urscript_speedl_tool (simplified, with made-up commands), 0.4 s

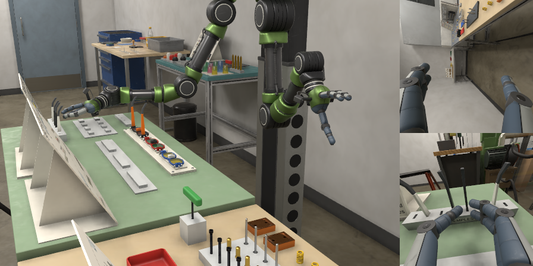R -589 478 1836, -91 23 -36, -36 1 93, 12, tips 0 -15 145, 12 13 146, -12 14 147. L 390 342 1212, 23 31 -92, -7 95 30, 126, tips 0 75 145, 12 -74 147, -12 -74 147. Base. Camera 1429, -1 30 95, 100 2 0

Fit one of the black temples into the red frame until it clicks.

right: speedl(in_tool([-0.001, -0.001, 0.076, 0.00, 0.01, -0.02]), a=5)
right: rq_move(231)
right: set_thumb([0.000, 0.000, 0.000])
right: set_index([0.000, 0.000, 0.000])
right: set_middle([0.000, 0.000, 0.000])
left: speedl(in_tool([0.001, 0.000, 0.000, 0.00, 0.00, 0.00]), a=5)
left: rq_move(0)
left: set_thumb([0.000, 0.000, 0.000])
left: set_index([0.000, 0.000, 0.000])
left: set_middle([0.000, 0.000, 0.000])
set_base([0.000, 0.000, 0.000])
